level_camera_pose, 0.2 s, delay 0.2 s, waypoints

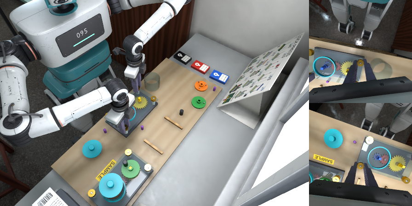R -124 835 451, 0 100 0, 47 0 88, 25. L -82 835 667, 0 100 0, 31 0 95, 24. Base. Camera 909, 0 82 57, 100 0 0
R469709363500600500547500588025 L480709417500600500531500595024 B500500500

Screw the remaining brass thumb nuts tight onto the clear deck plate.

R469709363500600501598500518013 L480709417500600500594500535013
